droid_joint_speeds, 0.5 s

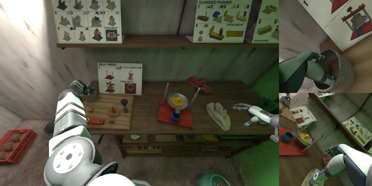R joints 93 22 21 21 -57 -42 -30, 696 -191 243, 22 35 -91, 49 77 41, 81, tips 13 -10 103, 18 89 104, 3 90 105, -11 90 102. L joints 87 71 29 28 11 -24 -34, 370 805 83, 1 0 -100, -59 -81 -1, 72, tips 13 -1 106, 19 -86 105, 6 -86 106, -8 -34 55. Torso joints 823. Base. Head 37 44. Camera 121 53 710, 57 44 -69, 61 -80 0

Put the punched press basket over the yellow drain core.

[0.00, 0.00, -0.01, 0.00, -0.01, 0.01, 0.01, 0.00, 0.000, 0.000, 0.000, 0.000, 0.000, 0.000, 0.000, 0.000, 0.000, 0.000, 0.000, 0.000, 0.28, 0.05, -0.10, 0.10, 0.14, 0.04, -0.15, 0.00, 0.002, -0.001, -0.002, 0.000, 0.000, 0.000, -0.002, -0.002, 0.000, 0.000, 0.000, 0.000, 0.000, 0.000, 0.000, 0.000, 0.00, 0.00]
